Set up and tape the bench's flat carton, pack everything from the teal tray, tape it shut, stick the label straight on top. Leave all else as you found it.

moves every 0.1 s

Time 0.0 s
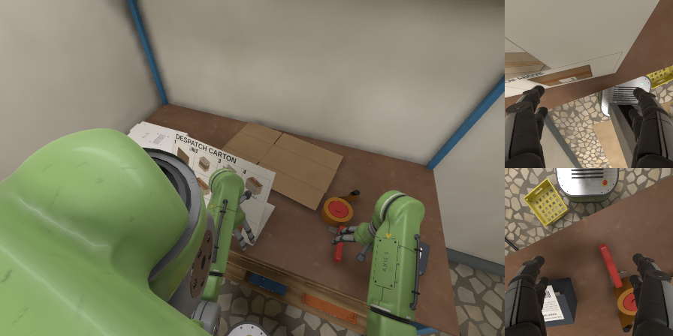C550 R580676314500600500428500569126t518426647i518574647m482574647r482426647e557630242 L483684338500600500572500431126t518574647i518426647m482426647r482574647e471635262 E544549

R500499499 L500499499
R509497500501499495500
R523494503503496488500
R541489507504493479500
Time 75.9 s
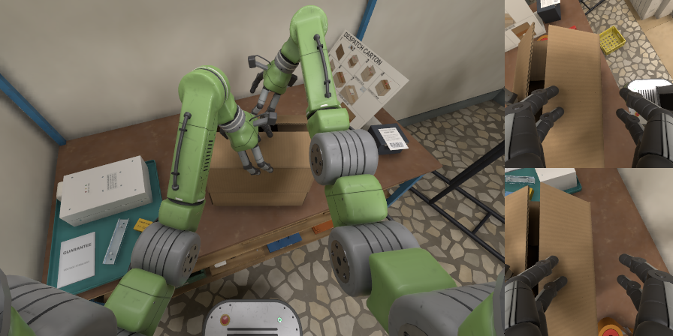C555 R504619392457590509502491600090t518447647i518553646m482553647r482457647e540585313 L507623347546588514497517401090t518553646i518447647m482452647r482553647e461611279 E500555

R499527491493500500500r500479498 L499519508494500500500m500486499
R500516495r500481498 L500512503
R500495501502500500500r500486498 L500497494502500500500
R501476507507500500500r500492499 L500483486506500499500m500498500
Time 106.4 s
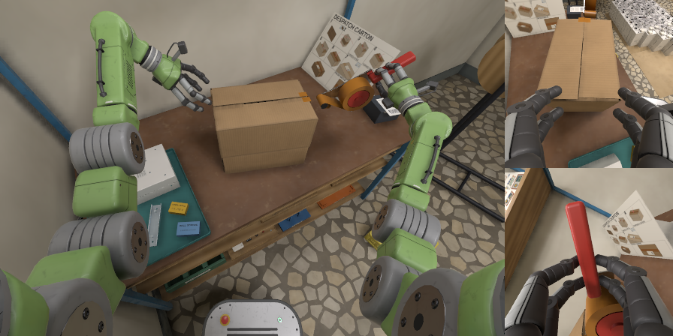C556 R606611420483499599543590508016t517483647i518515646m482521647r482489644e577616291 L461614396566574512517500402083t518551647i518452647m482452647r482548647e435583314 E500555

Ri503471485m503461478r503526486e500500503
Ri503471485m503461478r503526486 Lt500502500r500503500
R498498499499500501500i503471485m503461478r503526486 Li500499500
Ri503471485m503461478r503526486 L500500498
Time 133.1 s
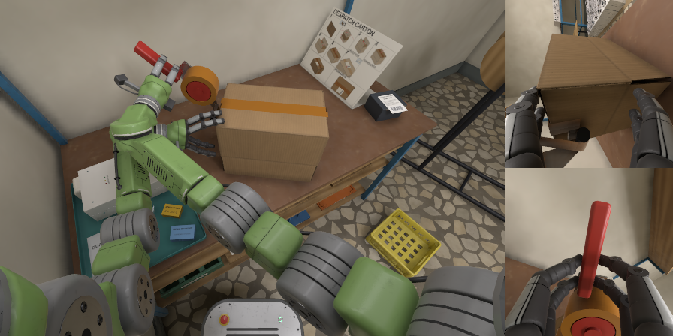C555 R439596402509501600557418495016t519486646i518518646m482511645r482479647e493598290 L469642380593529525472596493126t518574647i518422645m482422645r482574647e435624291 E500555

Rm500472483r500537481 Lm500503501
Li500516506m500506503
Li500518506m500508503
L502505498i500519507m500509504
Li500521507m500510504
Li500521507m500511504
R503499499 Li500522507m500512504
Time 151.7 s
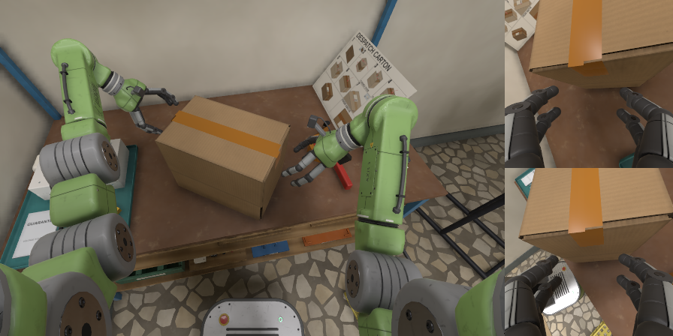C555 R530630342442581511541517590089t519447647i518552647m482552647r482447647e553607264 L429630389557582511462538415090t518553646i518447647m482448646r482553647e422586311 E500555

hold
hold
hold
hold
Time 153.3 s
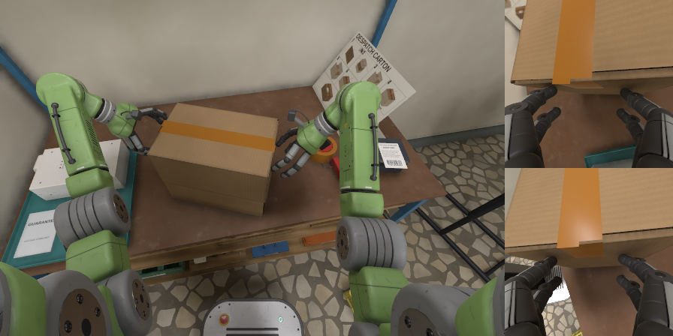C555 R521636354442581496518518597090t517446646i518552646m482552647r482447647e552607280 L425635372552582525485537408093t518554647i518445646m482448646r482553647e427603291 E500555

R489499518501486501500t502503500 L492500470500489499500i500505501
R487499518501486501500t502503500 L493500470500488500500t501499500
R485499517500486500500i500503501 L494501470500488500500i500506501
R484499517500486500500t502503501 L495500470501489500500t502498500
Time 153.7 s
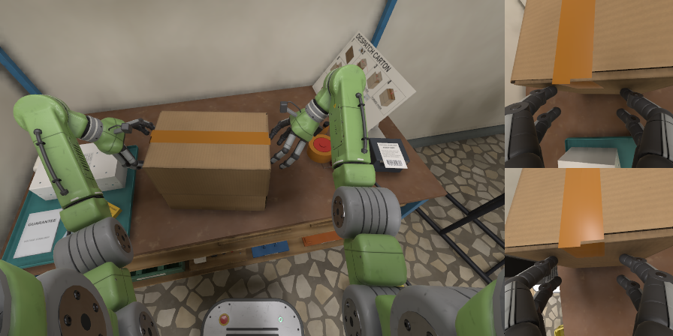C555 R518636361444581484498518598090t518447646i518553646m482552647r482447647e551601293 L420635360545582534503537407093t518554647i518445646m482448646r482553647e429608277 E500555

R484500516501487501500 L496500471501489499500i500507502
R484499515501488501500 L497500473500490499500
R489499511500491500500 L496499479500493499500
R495498508500494500500i500502500 L494498485500495500500i500507501
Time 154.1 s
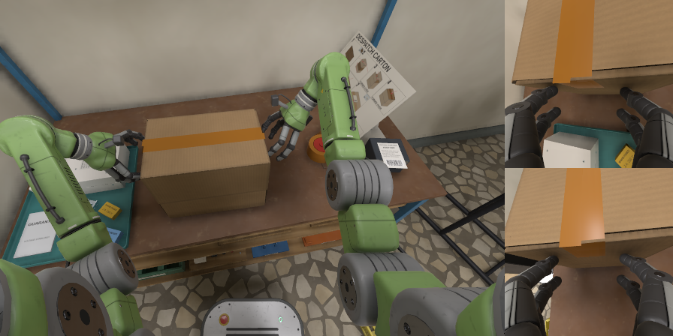C555 R514636367446581475482518597091t518447647i518554647m482552647r482447647e549594304 L417635350540582541517538409090t519553647i518447647m482448646r482553647e433612266 E500555

R507496506501497500500t502502500 L488497490i500507500
R517494504i500499500 L482495492t499500500i500502500
R515496501t499499500 L486496495i500497499
Rt499498500 Lt499501500i500495499
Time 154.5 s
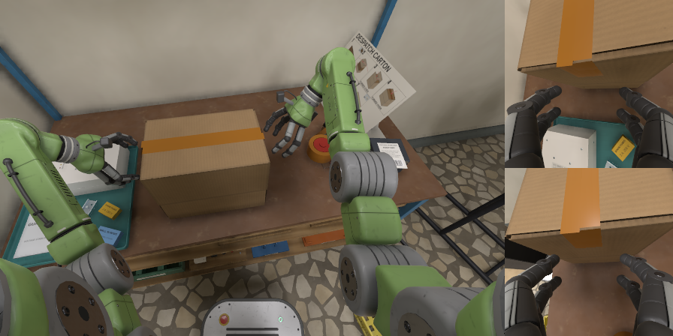C555 R518634368447581475481517597089t519449647i518554647m482552647r482447647e550592307 L411634348540582542518538409086t519552647i518450647m482448646r482553647e432610265 E500555

R502499499t499498500
hold
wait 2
L500499500
hold
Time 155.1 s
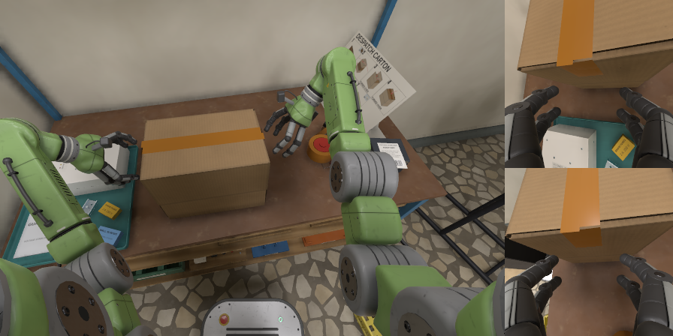C555 R518634369447581475481517597091t519448647i518554647m482552647r482447647e550592307 L411634348540582542517538409090t519553647i518447646m482448646r482553647e431610266 E500555

hold
L501500499
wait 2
R501500499505499502500e500499501 L501495507504501500500e497505505
R501501498512498504500 L500491516509503500500
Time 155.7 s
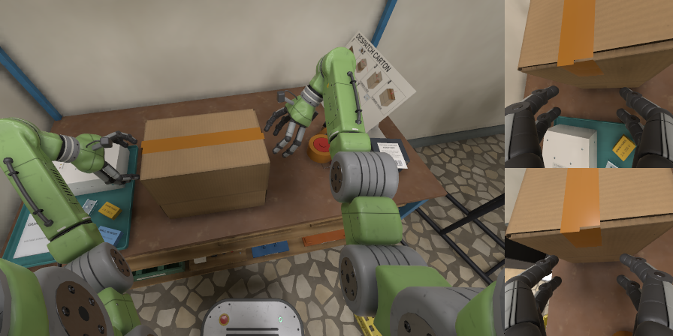C555 R518634369446581477480515597091t519448647i518554647m482552647r482447647e550591306 L411633349540581543517539410090t519553647i518447646m482448646r482553647e431611266 E500555

R501502497519497506500 L500488523515505501500
R502502497524497507500 L499488524519506501500
R502502497526496508500 L499490521521506501500
R502503496526496509500 L499492518521506501500
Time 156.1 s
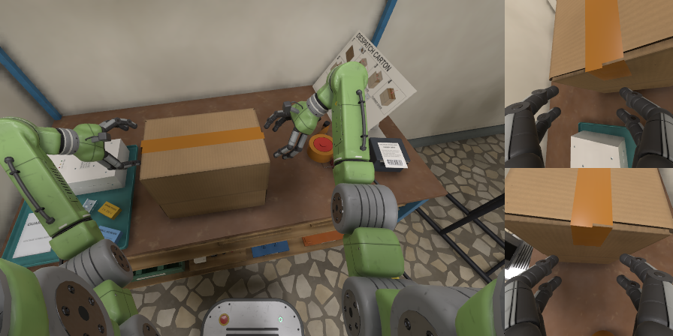C555 R518635369439580500476482595091t519447647i518554647m482552647r482447647e552605294 L411628359543570557510559420090t519553647i518447646m482447646r482553647e429615268 E500555

R502503497526496509500 L499495514521506501500
R502503498526496508500 L499496512521506501500
R502503498526495508500 L499498509521505501500
R501504498526495508500 L499499507521505501500
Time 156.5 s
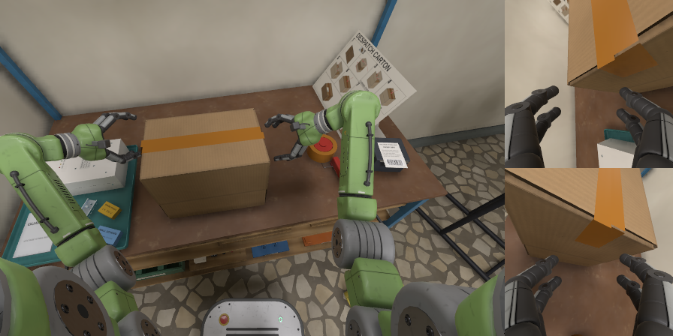C555 R519636369432570521475450583091t519447647i518554647m482552647r482447647e554619282 L411626365548554569503578437090t519553647i518447646m482447646r482553647e428620267 E500555

R502504498526496509500 L499502504521506501500
R502504498526496509500 L499503502521506501500
R502504499526496509500 L499504500521506501500
R501505499526496509500 L500505499520506501500
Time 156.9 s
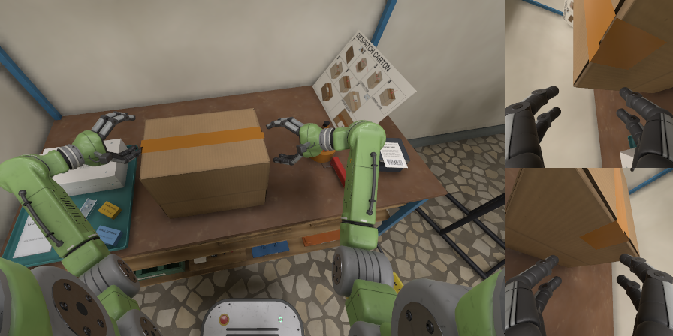C555 R519637369421547540479419554091t519447647i518554647m482552647r482447647e555629271 L410627367554531578497594466090t519553647i518447646m482447646r482553647e429626265 E500555

R501505499526496508500 L499506497520506501500
R502505499527496508500 L499507495521506501500
R502504499527496508500 L499509492521507501500
R501505499526495509500 L499510490520507501500
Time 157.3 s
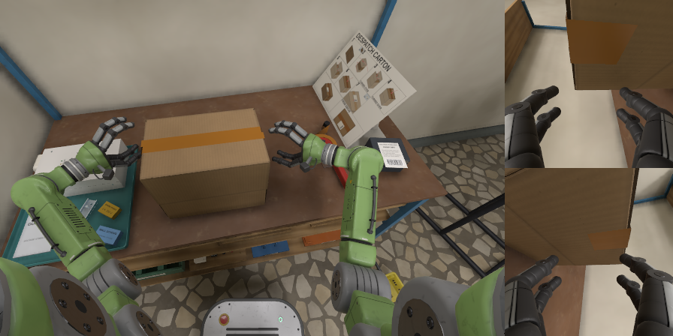C555 R519638370415521548487403519091t519447647i518554647m482552647r482447647e555635265 L410630366561509579493600494090t519553647i518447646m482447646r482553647e428630264 E500555

R501505500526495509500 L499512487520506501500
R501505500527496508500 L500513485520506501500
R501504500527496508500 L500516481521506501500
R501504500526496508500 L499518477520507501500
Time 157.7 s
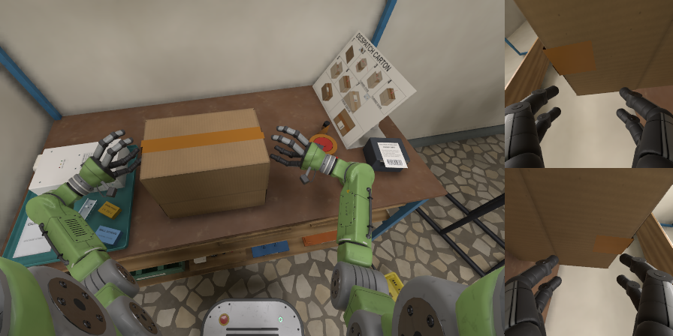C555 R519640370411493545499402482091t519447647i518554647m482552647r482447647e556638267 L410635360568488573492597523090t519553647i518447646m482447646r482553647e425633264 E500555

R501503500522497507500 L499517476517506501500
R501502500516498505500 L500513479512504501500
R501500499509499503500 L501508487507502501500
hold
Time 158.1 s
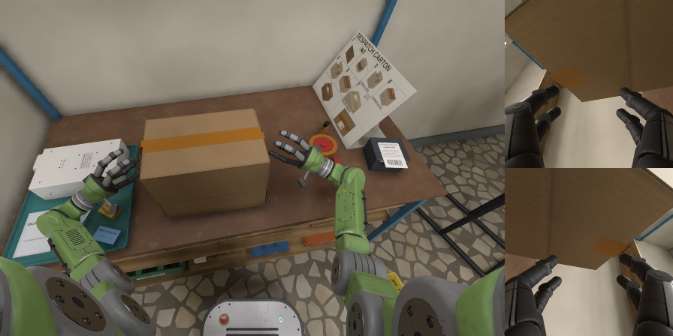C555 R520640370411477539506409460091t519447647i518554647m482552647r482447647e557638272 L409640352571476566493591541090t519553647i518447646m482447646r482553647e423634264 E500555

hold
hold
R489500497 L510498501499501500500
R480501496500499499500 L519498503499502500500
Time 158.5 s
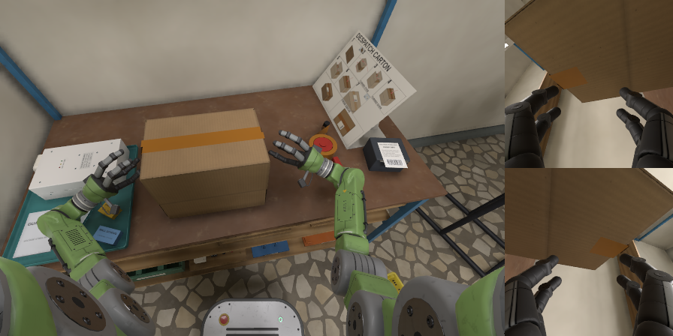C555 R518640370411476538507409459091t519447647i518554647m482552647r482447647e556638272 L411640352572476565493591542090t519553647i518447646m482447646r482553647e423634264 E500555

R479501495 L521499503
R485499496 L516499502
R489500497 L512499500
R492500497i500498500 L509499500
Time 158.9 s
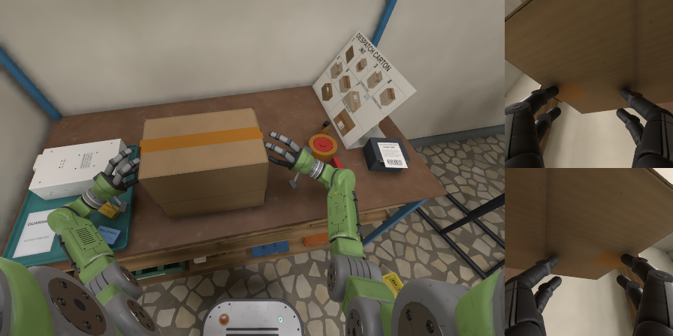C555 R512640369411476538507409459092t519447647i518556646m482552647r482447647e554639271 L417640353573476564494591541091t518554647i518448646m482447646r482553647e427635263 E500555

R492500498
R492500498i500496501 L508501501t501498500i500499501
Ri500496501
Ri500495501
hold
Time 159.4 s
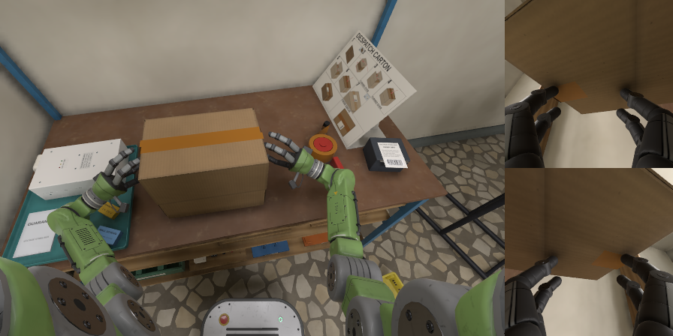C555 R512640368411475537508409459093t518447647i518555646m482552647r482447647e554639271 L417640353573476564494591541091t518554646i518447646m482447646r482553647e427635263 E500555

Ri500495501 Lt501498501
R492499498500501499500i500494502 L508499501499500500500t502498501i500499502
R492492498495501498500 L508492501494500499500
R492484498489501497500 L508484501489500498500t502497501
R492480498484501496500i500494502 L509480501483500498500
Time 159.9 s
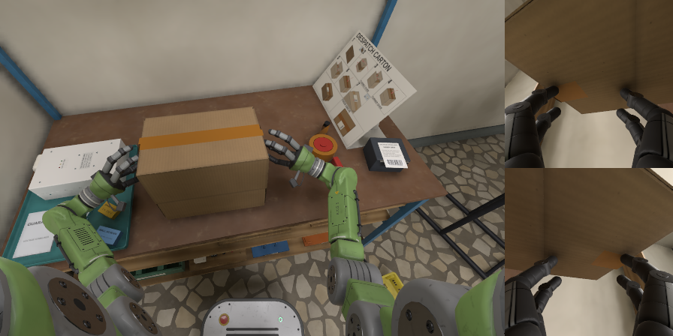C555 R512637368410479539507406466093t518446647i518555646m482552647r482447647e554639268 L417637353573480566495594534091t518554647i518447647m482447646r482553647e428635261 E500555

R492481498481500495500t501502500i500493502 L508480501480500497500
R491485499479500494500 L508484501478499497500
R490489501478500494500 L507490502476499496500
R490495500477501494500i500492502 L507495502476499496500t502497500
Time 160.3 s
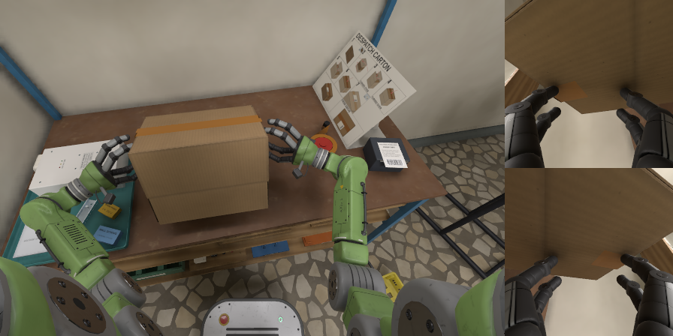C555 R511632369410494542503400491093t518446646i518555646m482552647r482447647e554637266 L416632353572495569499600509091t518554647i518447647m482447646r482553647e430633260 E500555

R490498500476500494500 L507498502476500496500
R490502499476500494500t501503501i500492503 L507501502475500497500
R490505500477500493500 L507504502475499497500
R490509499477500493500i500491502 L507508502475499497500t502497501
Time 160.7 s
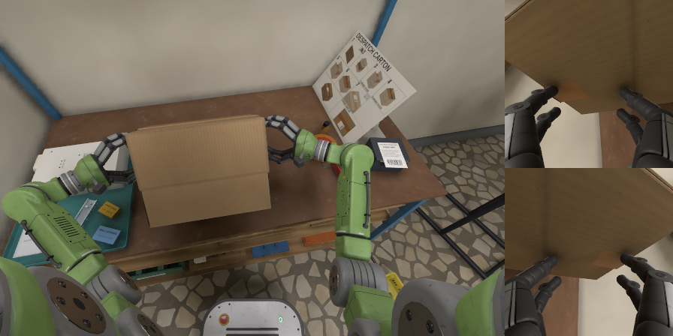C555 R511633369410515540497404529093t518447646i518555647m482552647r482447647e554634269 L416632353572516567505596471091t519553646i518446647m482447646r482553647e429630261 E500555

R490513499477499493500 L507512502475500497500
R490517499476499493500 L507516502475500497500
R490521499476499493500i500490502 L507520502475500496500i500500501
R490523499477499493500 L508523501475499496500i500501500
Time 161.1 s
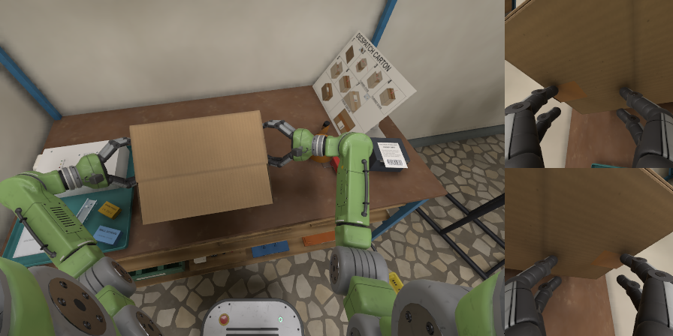C555 R510639369411533532491420559092t518446647i518554647m482552647r482447647e554630274 L415639352574534559510580441091t519553647i518446647m482447646r482553647e426626264 E500555

R490526498477498494500t501504500i500490501 L507526501476499497500
R491531498477498494500i500489501 L508530501476500497500t501497500
R491534498478498494500 L508533502477500497500i500500501
R492535498481499494500t501504501 L508534501480500497500
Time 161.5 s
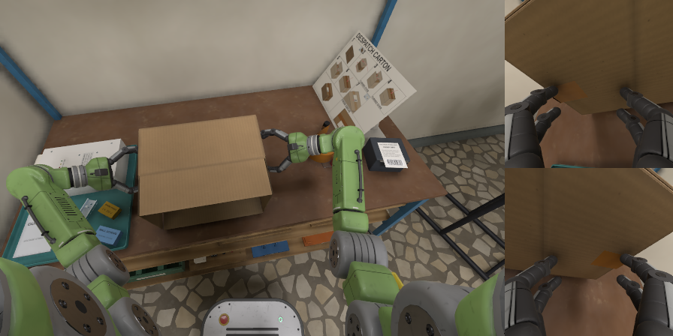C555 R510651369413546518487444582092t518446646i518554646m482552647r482447647e554627281 L415651352576547546514556419091t519553646i518446646m482447646r482553647e423623269 E500555

R492533497484499495500 L507533500483500498500
R495523497490498496500t501505501 L505522500489500499500t501497501i500501501
R499510498496498497500i500489502 L502510500
R507505498i500488501 L496504498i500503501
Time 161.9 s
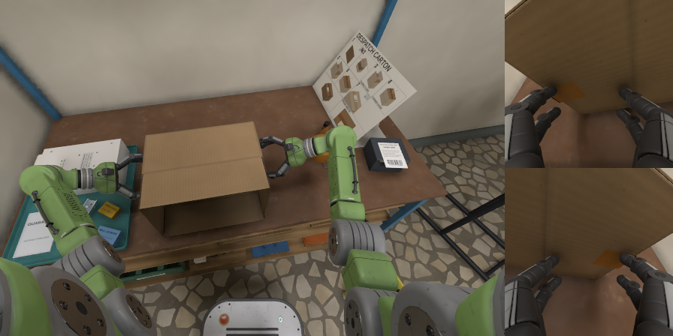C555 R510660369415551510485457589089t519448647i518554647m482552647r482447647e555625286 L415660352577551538516542411091t519551647i518445646m482447646r482553647e420622273 E500555

R513502499502499499500 L490500496501500502500
R513498498511500501500t499498500i500500499 L490497493510499503500t499501500
R508497494521500503500t499497499i500508499 L496496492521500504500t499503499
R504496490527500505500t499497499i500509499 L501497490527500505500i500500499
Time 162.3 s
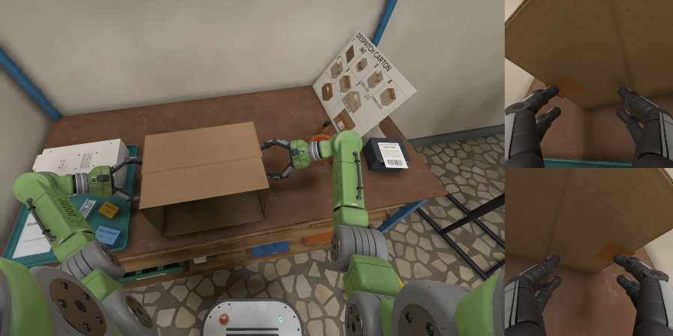C555 R513661368414550514484449585079t519450647i518545647m482552647r482447647e555628281 L411660350576549542515550415087t519551647i518447647m482447646r482553647e421624269 E500555

R503495490529500505500 L502496490529500505500
R502496490529500506500i500503500 L502496490529500505500
R502498491529500506500 L502496491529500505500i500499500
R502498492529500506500 L502497492529500504500
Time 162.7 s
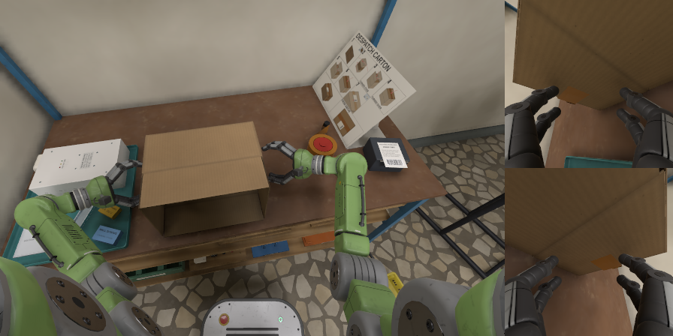C555 R514659366411534531489419558089t518447646i518552647m482552647r482447647e555635269 L411658348573534559509581442089t519553646i518448646m482447646r482553647e426631262 E500555

R502498492528500505500 L502498492529500504500
R501497492527500505500 L502497492527500504500
R498497492524500505500 L504497493523500504500
R494498494515500503500 L509498496515500502500
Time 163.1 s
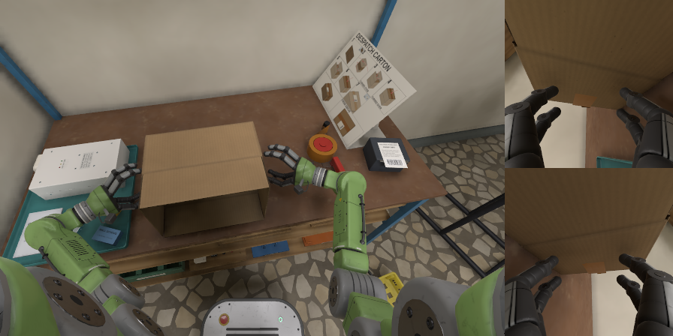C555 R514657363410511541496402518089t518447646i518553647m482552647r482447647e554639263 L412657345571511569503598481090t519553646i518447646m482447646r482553647e430635257 E500555

R490499495 L513499499
R488499496 L513499501501500500500
R489500497 L512499501
R492501497500499500500 L509500501
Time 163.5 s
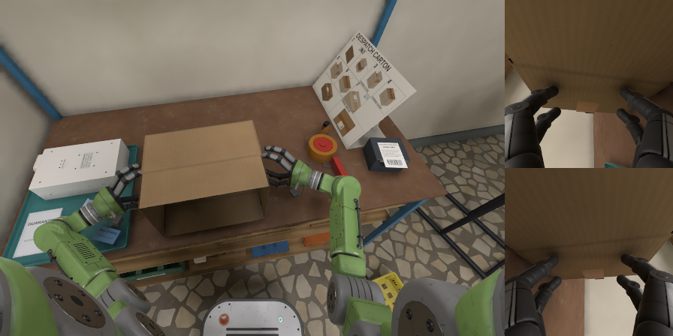C555 R511657362410508542498401514093t518447646i518557646m482552647r482447647e553640260 L416656345571508570503599486091t518554646i518447646m482447646r482553647e433636256 E500555

Lt500499501
Ri500495502
Ri500494502
Rt501500501 Li500500501
Ri500493502 Lt502498501
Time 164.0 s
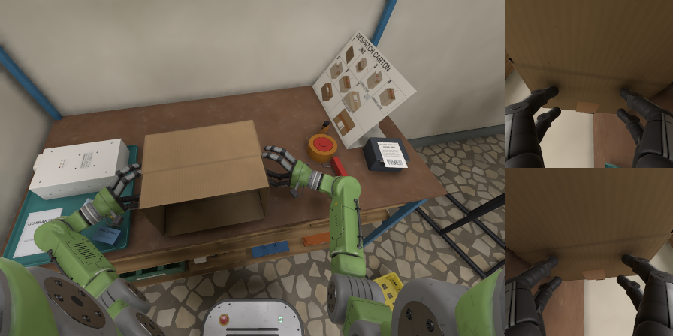C555 R511657362409507541499401514093t518447646i518556646m482552647r482447647e553640261 L416656345571508570503599486091t517554646i518447646m482447646r482553647e432636256 E500555

R492500498499500498500t502500501i500492502 L507500501499500500500i500499502
R492493499495500497500 L507493502495500499500
R492485499490499496500i500492502 L507485502489500498500
R492481498485499495500 L508481501484500498500
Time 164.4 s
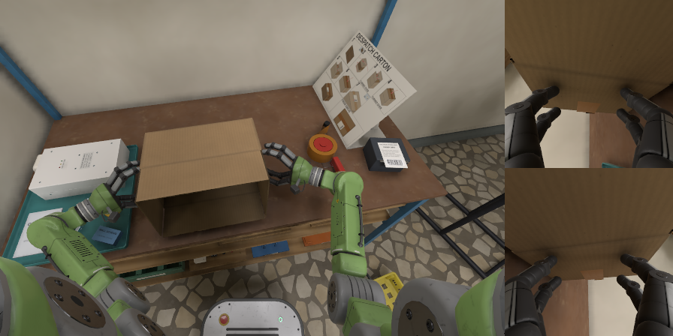C555 R511653362409512540497403523093t519445647i518554646m482552647r482447647e553639261 L416652344572514569504597476090t518554647i518448647m482447646r482553647e433635256 E500555

R492481498482499495500t501502500i500492502 L508480501482499497500t502497500
R491483498480499494500t501503500 L507483501480499497500
R490486499478499494500i500492502 L507485502478500497500i500498501
R490489499478499493500t501504500 L506488503477500496500t501497500
